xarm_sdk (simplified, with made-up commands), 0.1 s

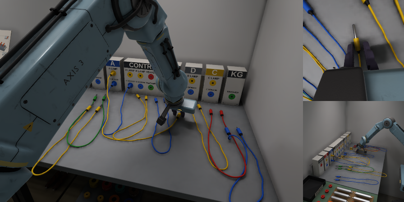R 689 -192 844, 49 -8 -87, -16 -99 0, 21. Base. Camera 38 -249 1238, 86 21 -47, 24 -97 1
arm.set_servo_cartesian([689.3, -191.8, 843.7, -179.9, -29.8, -9.5])
arm.set_gripper_position(251)
base.move(0.0, 0.0, 0.0)

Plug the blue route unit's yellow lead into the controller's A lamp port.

arm.set_servo_cartesian([693.4, -192.6, 835.7, -179.9, -29.9, -9.5])
base.move(0.0, 0.2, 0.0)
